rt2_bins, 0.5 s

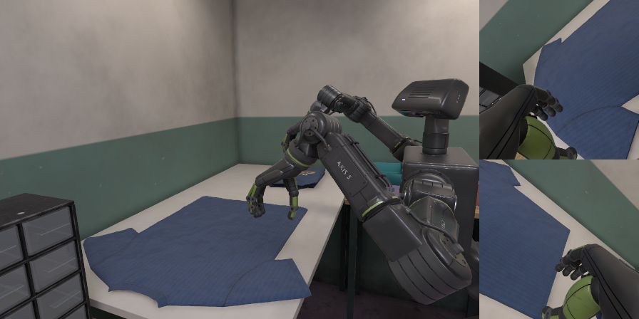R 431 -5 250, 0 0 -100, 100 1 0, 58, tips 15 11 124, 21 83 126, 4 84 125, -12 84 122, -28 85 109. L 353 411 193, 0 0 -100, -100 -1 0, 58, tips 15 -10 124, 21 -83 126, 4 -84 125, -12 -84 122, -28 -85 109. Base. Camera 96 1051 461, 47 -86 -20, -88 -47 -4

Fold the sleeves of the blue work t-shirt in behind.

0 134 108 73 129 129 130 153 128 135 128 128 123 128 128 125 128 128 124 128 128 128 128 125 123 89 128 128 130 148 128 125 128 128 133 128 128 132 128 128 132 128 128 128 128 128 128 128
